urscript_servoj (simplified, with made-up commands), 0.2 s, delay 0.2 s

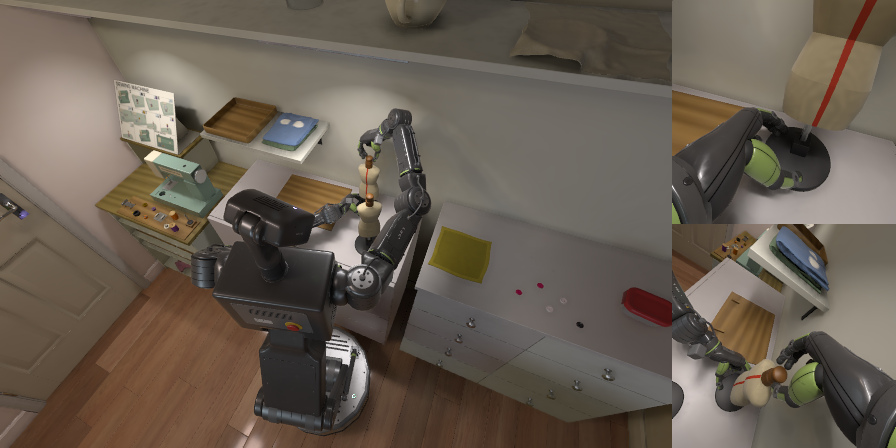R joints 90 25 -56 48 91 -88 -41, 630 -175 319, -1 0 -100, 44 90 0, 29, tips 15 25 124, 24 69 126, 6 69 125, -10 40 66, -22 39 59. L joints 47 -1 -66 59 -1 -34 107, 618 -148 27, 25 -69 -67, -96 -26 -9, 66, tips 16 -6 124, 24 -87 125, 7 -87 126, -10 -40 66, -21 -39 60. Torso joints 478. Base. Camera -318 -268 1147, 58 16 -80, 17 -98 -7
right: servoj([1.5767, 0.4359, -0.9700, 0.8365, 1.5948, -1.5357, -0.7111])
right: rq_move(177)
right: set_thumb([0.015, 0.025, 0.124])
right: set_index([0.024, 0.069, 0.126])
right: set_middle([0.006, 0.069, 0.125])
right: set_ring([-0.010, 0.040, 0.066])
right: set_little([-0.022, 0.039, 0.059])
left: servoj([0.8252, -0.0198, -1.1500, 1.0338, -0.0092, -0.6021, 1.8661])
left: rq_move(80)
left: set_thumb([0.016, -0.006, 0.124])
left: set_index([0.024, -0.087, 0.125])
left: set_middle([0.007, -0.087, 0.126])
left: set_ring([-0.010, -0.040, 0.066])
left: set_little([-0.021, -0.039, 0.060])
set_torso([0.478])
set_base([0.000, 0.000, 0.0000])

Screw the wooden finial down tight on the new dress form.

right: servoj([1.5778, 0.4335, -0.9704, 0.8308, 1.5946, -1.5359, -0.7141])
right: rq_move(178)
right: set_thumb([0.015, 0.026, 0.124])
right: set_index([0.024, 0.070, 0.126])
left: servoj([0.8192, -0.0235, -1.1547, 1.0131, -0.0095, -0.5994, 1.8650])
left: rq_move(91)
left: set_thumb([0.009, -0.008, 0.124])
left: set_middle([0.004, -0.083, 0.126])
set_base([0.000, 0.000, -0.0002])
